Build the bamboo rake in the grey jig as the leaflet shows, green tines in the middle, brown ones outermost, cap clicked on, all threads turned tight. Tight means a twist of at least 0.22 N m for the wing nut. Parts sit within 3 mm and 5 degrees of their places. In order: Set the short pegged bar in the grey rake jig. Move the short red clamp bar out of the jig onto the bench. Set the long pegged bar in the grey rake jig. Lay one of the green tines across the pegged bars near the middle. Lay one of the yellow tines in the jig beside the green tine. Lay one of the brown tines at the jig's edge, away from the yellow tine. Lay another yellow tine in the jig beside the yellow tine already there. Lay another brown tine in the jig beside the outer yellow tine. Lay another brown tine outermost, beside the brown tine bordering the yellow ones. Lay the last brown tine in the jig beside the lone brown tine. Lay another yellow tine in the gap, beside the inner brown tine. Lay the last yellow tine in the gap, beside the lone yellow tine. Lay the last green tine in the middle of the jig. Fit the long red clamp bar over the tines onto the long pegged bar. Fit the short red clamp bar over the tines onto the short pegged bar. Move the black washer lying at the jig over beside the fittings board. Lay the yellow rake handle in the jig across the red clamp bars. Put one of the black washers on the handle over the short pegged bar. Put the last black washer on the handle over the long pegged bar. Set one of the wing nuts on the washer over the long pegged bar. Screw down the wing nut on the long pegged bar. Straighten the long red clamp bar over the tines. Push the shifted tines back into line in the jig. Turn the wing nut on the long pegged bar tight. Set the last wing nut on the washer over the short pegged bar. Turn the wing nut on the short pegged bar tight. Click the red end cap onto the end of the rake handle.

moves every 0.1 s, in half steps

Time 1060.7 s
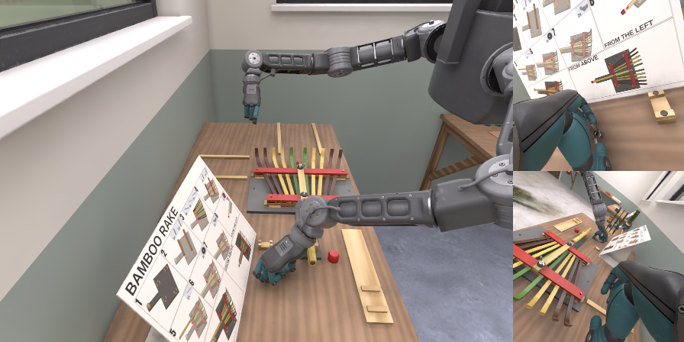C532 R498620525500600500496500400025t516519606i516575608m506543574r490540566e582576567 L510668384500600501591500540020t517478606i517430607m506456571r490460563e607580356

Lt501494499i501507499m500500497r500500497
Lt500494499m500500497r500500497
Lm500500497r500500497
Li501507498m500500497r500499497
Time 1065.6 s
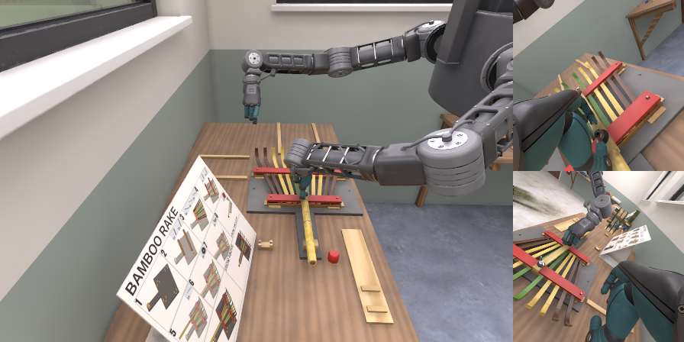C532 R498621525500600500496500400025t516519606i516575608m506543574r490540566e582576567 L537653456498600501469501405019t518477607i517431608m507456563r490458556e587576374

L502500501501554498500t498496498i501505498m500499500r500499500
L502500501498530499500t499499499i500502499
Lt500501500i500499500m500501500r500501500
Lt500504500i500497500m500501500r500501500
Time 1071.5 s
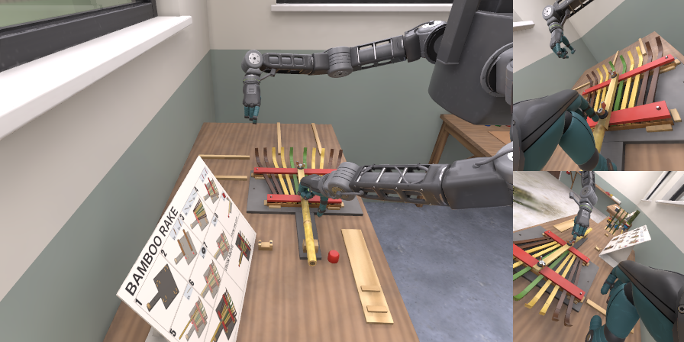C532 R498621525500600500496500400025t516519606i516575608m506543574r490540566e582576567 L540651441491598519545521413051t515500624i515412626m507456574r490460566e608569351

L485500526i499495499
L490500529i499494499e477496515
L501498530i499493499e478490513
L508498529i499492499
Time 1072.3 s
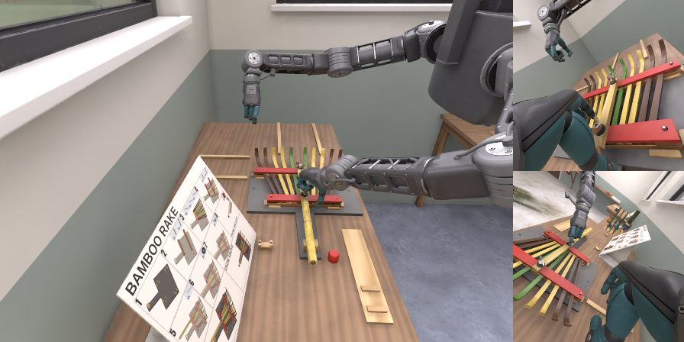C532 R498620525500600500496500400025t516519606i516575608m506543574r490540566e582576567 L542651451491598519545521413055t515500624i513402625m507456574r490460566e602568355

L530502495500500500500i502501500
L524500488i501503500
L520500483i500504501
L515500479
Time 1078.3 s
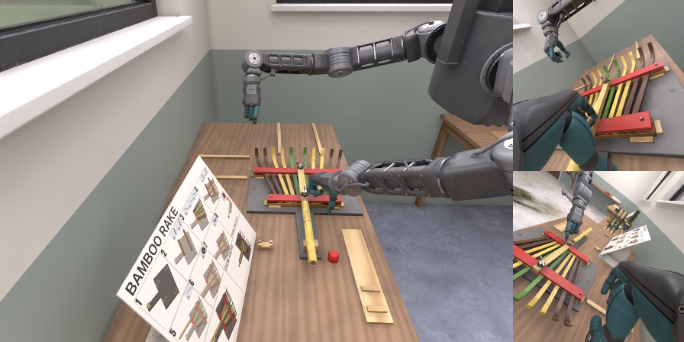C532 R498620525500600500496500400025t516519606i516575608m506543574r490540566e582576567 L548652445491598519545521413053t515500624i515406625m507456574r490460566e606563351

L488500476
L480500481
L476500486
L474500494
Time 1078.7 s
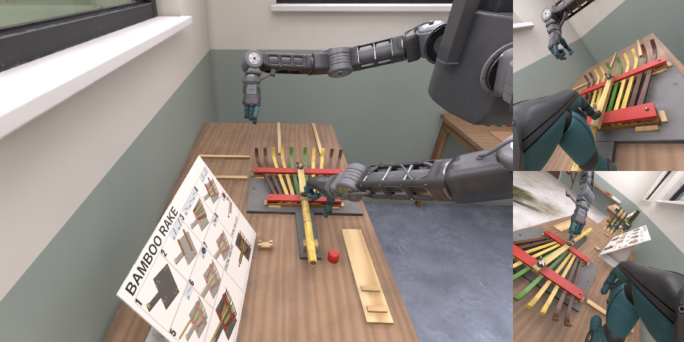C532 R498620525500600500496500400025t516519606i516575608m506543574r490540566e582576567 L545652441491598519545521413053t515500624i515407625m507456574r490460566e607564350

L472500502
L471500508e479502514
L474500516e473496518
L480498521e473494518
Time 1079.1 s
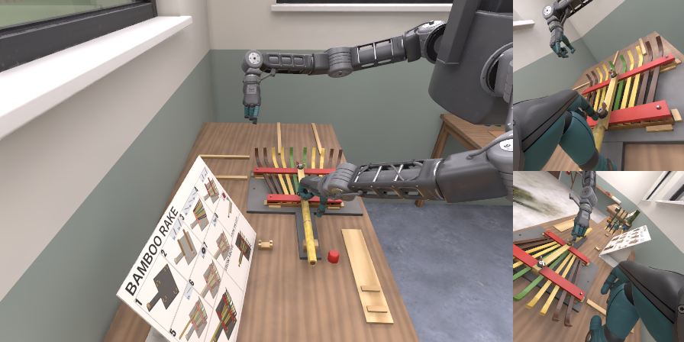C532 R498620525500600500496500400025t516519606i516575608m506543574r490540566e582576567 L540652442491598519545521413052t515500624i516410626m507456574r490460566e604565353

L490500524i499496500e479496514
L496500521i499495499
L499500515i499494499
L502500510
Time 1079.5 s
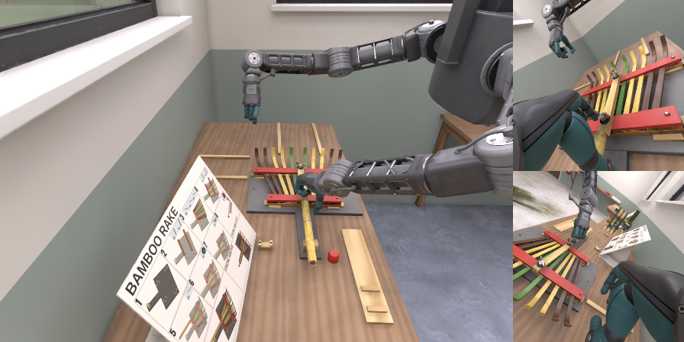C532 R498620525500600500496500400025t516519606i516575608m506543574r490540566e582576567 L538652446491598519546521413052t515500624i514409626m507456574r490460566e601564355

Li500495499
L502496501
L502490496
L500482496i501496500
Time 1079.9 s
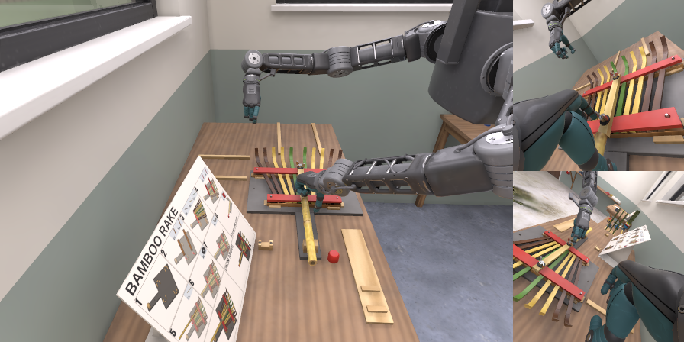C532 R498620525500600500496500400025t516519606i516575608m506543574r490540566e582576567 L539651446491598519546521413054t515500624i514406625m507456574r490460566e601563355

L500478496
L501474498i502499500
L501476498i501502500
L501484498i500503500
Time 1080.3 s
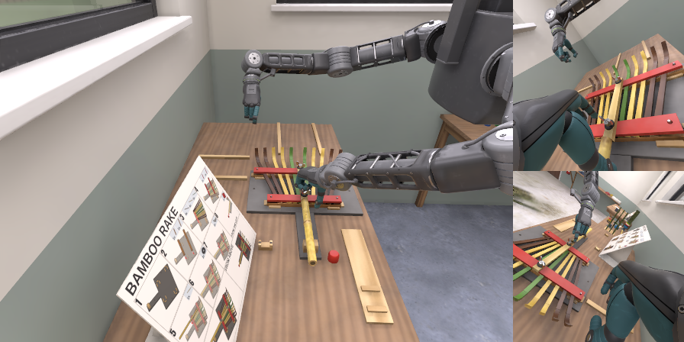C532 R498620525500600500496500400025t516519606i516575608m506543574r490540566e582576567 L539646445491598519545521413055t515500624i516404625m507456574r490460566e603561353

hold
Li500502500
hold
L500502500500498500500t500497500i500506498
L499500502498490499500t500492495i500513485
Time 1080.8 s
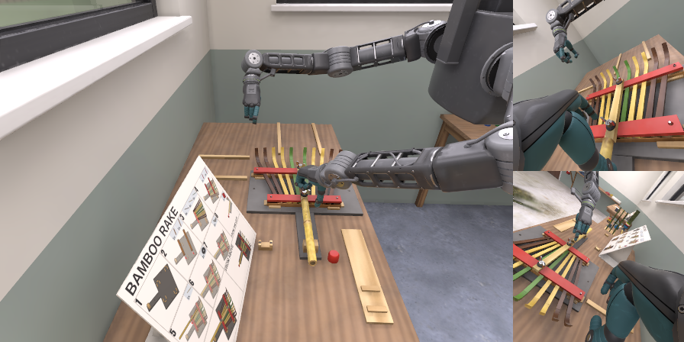C532 R498620525500600500496500400025t516519606i516575608m506543574r490540566e582576567 L539646445491598519546521414052t515499624i515409625m507456574r490460566e603561353

L502500505498482499500t500488487i501513483
L503498508498476499500t501489483i501510487
L503500508497470496500t501491487i501510495
L499498506497462496500t501489494i501510499
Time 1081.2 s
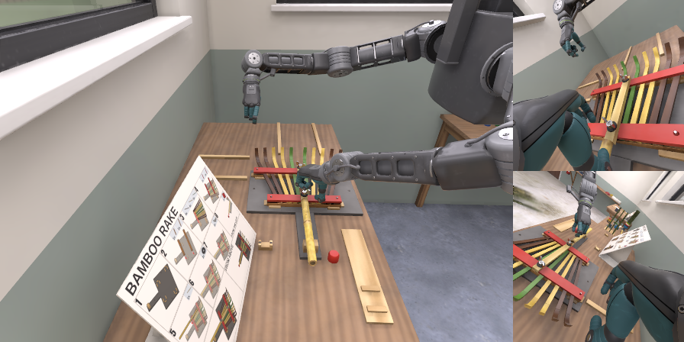C532 R498620525500600500496500400025t516519606i516575608m506543574r490540566e582576567 L539646446490598516559519422028t516484608i516426608m507456574r490460566e604562352

L496496507496458498500t501490498i502511500
L496498512496450498500t501489499i501505500
L496498516494438495500i500504500
L496500521495430493500
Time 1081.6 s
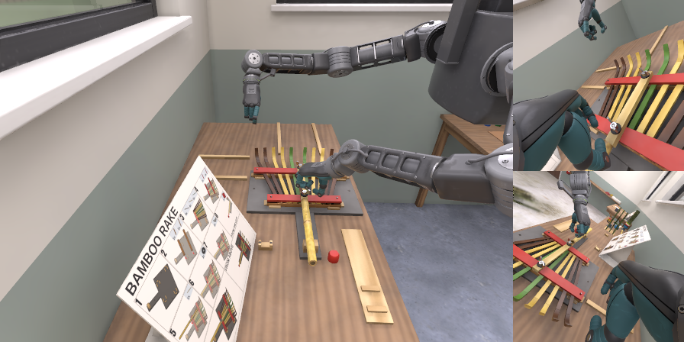C532 R498621525500600500496500400025t516519606i516575608m506543574r490540566e582576567 L539645448488599509583514447011t517471606i518435608m507456574r490460566e606574354

L494502524494426490500t499505500i500502500
L496508525497426489500t500499498i501508497m500500498r500499498
L496510525497426487500t500499500i500501500m499500500r499500500
L496514521499428488500t501494498i501504498m500500499r500500499
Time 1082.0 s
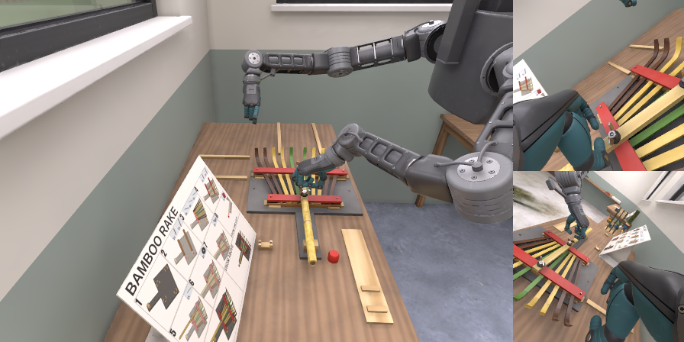C532 R498620525500600500496500400025t516519606i516575608m506543574r490540566e582576567 L538647452494600502600506495007t517471605i518441606m506456573r490459565e598584365

L498514517498428490500t500498501i499496501m500500501r500500501
L499512511499434493500e469536565
L500508509500448496500e475524553
L498510504499468497500i500499501
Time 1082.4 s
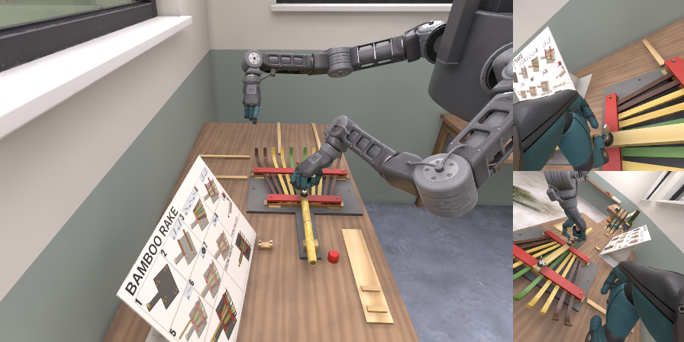C532 R498621525500600500496500400025t516519606i516575608m506543574r490540566e582576567 L538649455499600501592501540007t517468606i518437607m506456574r490459566e592592378

L499516502499486497500
L500522500
L500524500500500500500
L500520500500510500500t500498499i500502499
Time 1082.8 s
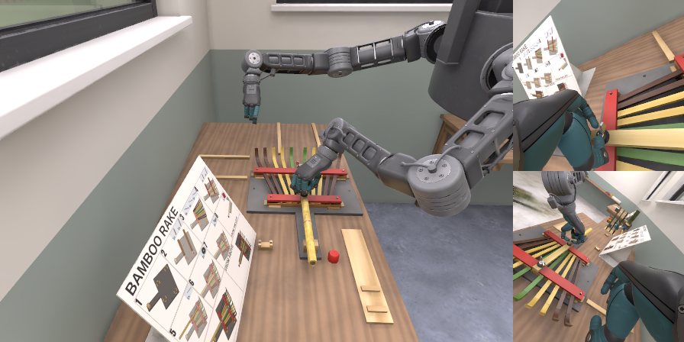C532 R498620525500600500496500400025t516519606i516575608m506543574r490540566e582576567 L538653455500600500589500546007t517468606i518437608m506456574r490459566e592594381

L500512500500528500500t501496498i501504498m500500498r500500498
L498506499500554500500t500499500i500501500m499500500r500501500
L499502497500578500500t500498499i500502499m500500499r500500499e517458439
L499502497502592501500t500497499i500503499m500500497r500500497
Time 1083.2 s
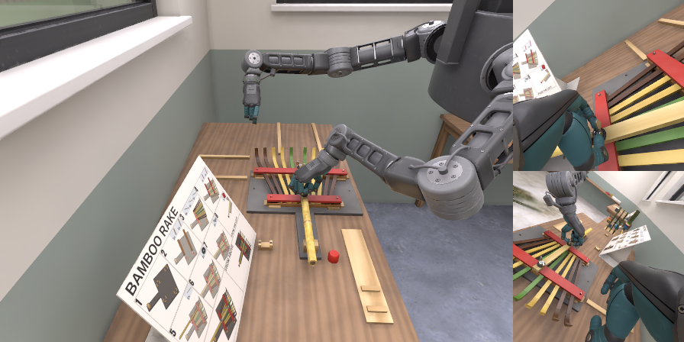C532 R498620525500600500496500400025t516519606i516575608m506543574r490540566e582576567 L538655455500600500599500513004t518467605i518439607m506457573r490460565e595590373

L498502499502598501500t500496499
L499502502501598498500m500500497r500500497e513448453
L499500502501596498500t500498500m500500497r500500497
L499500502503590499500t500500501i500501500m500500497e487438482
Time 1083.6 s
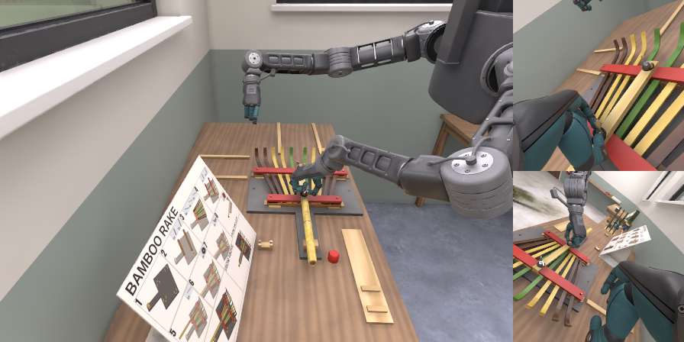C532 R498620525500600500496500400025t516519606i516575608m506543574r490540566e582576567 L538655455500600499585499447003t518466605i518439607m506456569r490460561e597580364

L501500503502576501500r500499498
L499500502502564501500r500499500
L501502503501560498500t499500500i500501500m500500502r500500501
L499502502500558500500m500500503r500500503
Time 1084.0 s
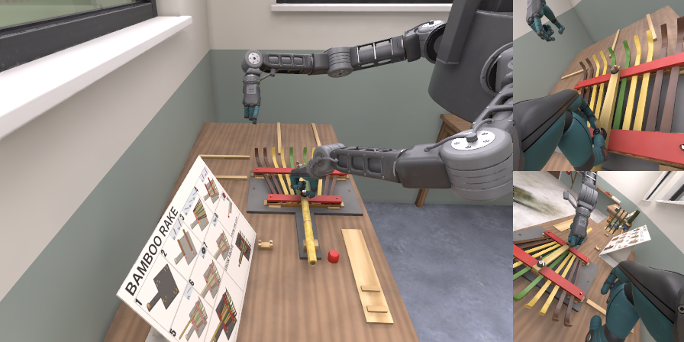C532 R498621525500600500496500400025t516519606i516575608m506543574r490540566e582576567 L537654455500600500550500413004t518466606i518439607m506457567r490459560e593570364

L499500502500558500500t499500500m500500503
L501500503500558500500t499500500i500500499m500500502r500500502e492522516
L501502503500568500500i500499500m500500502r500500502e494544524
L501502503500582500500
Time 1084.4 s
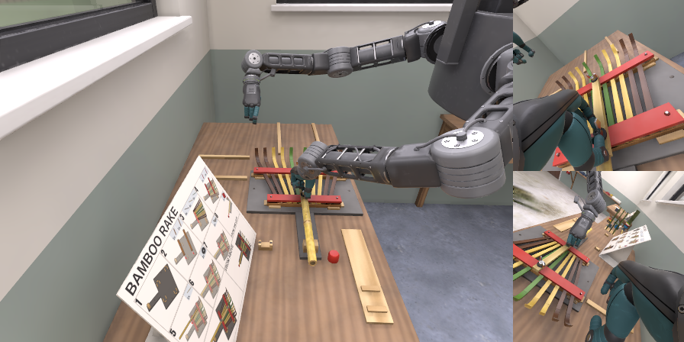C532 R498621525500600500496500400025t516519606i516575608m506543574r490540566e582576567 L537655456500600500510500401005t518467606i518438607m506457571r490459563e591574368

L501500503501594498500i500501500
L500500504500598500500t500498499i501503499m500500499r500500499
L501500503500600500500m500500498r500500498
L501500503500600500500m500500497r500500497e455500585
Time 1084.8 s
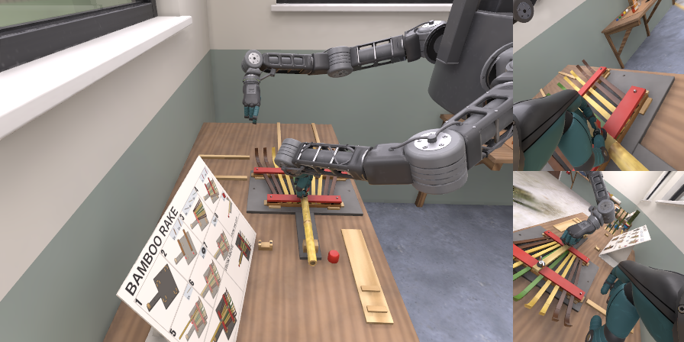C532 R498620525500600500496500400025t516519606i516575608m506543574r490540566e582576567 L537655456500600500446500416005t518467606i518439607m506457570r490459563e584579381

L503500504500600500500i500502499
L502500501499598502500
L504500502497598501500t499498499m500499499e465484586
L502500501497598501500i500501500
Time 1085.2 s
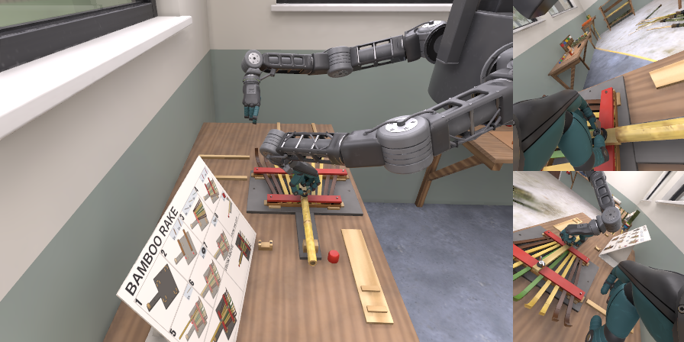C532 R498620525500600500496500400025t516519606i516575608m506543574r490540566e582576567 L538655457500600501405500470005t518468606i518439607m506456568r490459561e576578398

L500500500497588501500e481478564
L500500500499568502500t499498499m500500501
L500500500499544502500m500500502r500500501
Lt499499500
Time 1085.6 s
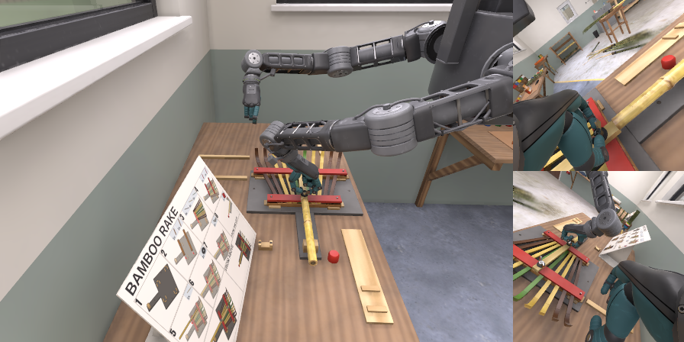C532 R498620525500600500496500400025t516519606i516575608m506543574r490540566e582576567 L538655457500600501402500519005t518467606i518439608m506456569r490459561e573575408

Li500500499m500500502r500500502
Li500499500m500500502
Lt499500500r500500502
L500498500497488501500i500501500r500501500
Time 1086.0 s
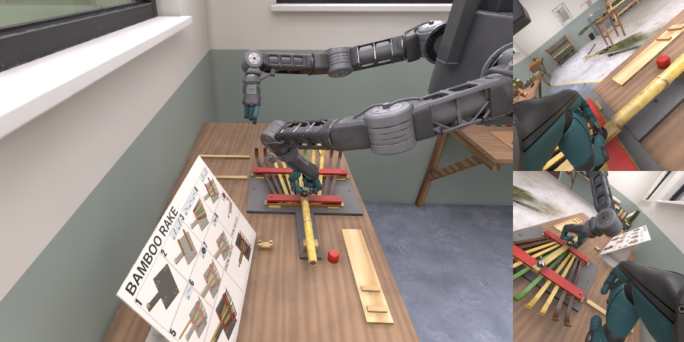C532 R498620525500600500496500400025t516519606i516575608m506543574r490540566e582576567 L538654457500600500402500520006t518467606i518438608m506456571r490459563e573575408

L500492500497466501500t500501500i500501500m500500499r500500499
L500486500500436500500t500501500i500499500e508498454
L498480499502410501500i500499500e514498429
L496478498500394500500e526498410
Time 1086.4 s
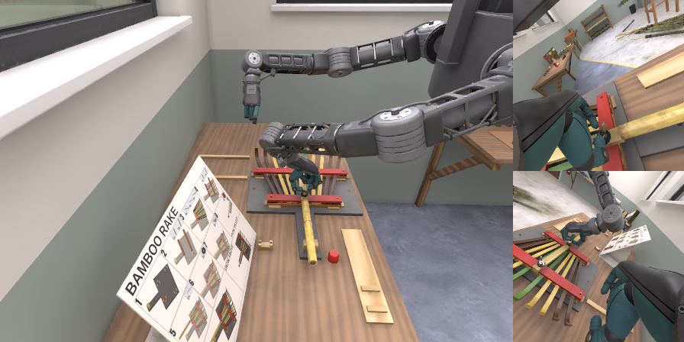C532 R498620525500600500496500400025t516519606i516575608m506543574r490540566e582576567 L538651457499600500404499471007t518468606i518437608m506456570r490459562e575575400

L497482496500390500500t500501500m500500502r500500502e535500401
L499488497500388500500m500500503r500501503e544498397
L499494497502388501500e549496399
L499498497502388501500m500500502r500500502
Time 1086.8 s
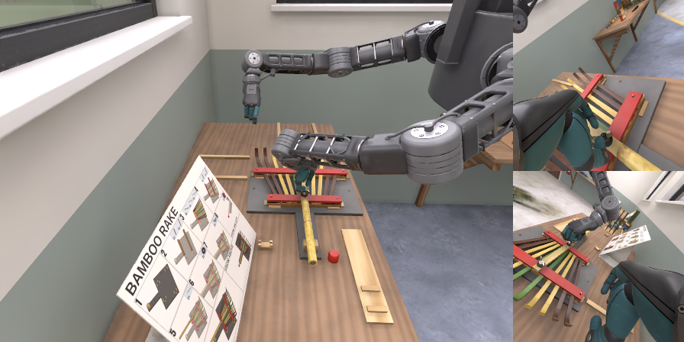C532 R498620525500600500496500400025t516519606i516575608m506543574r490540566e582576567 L537649456500600499453499412007t518469606i518437608m506456573r490460565e582574380

L499500497502390501500m500500502r500500501
L501500498502402501500e537466436
L503500499502418501500
L498498499502430501500
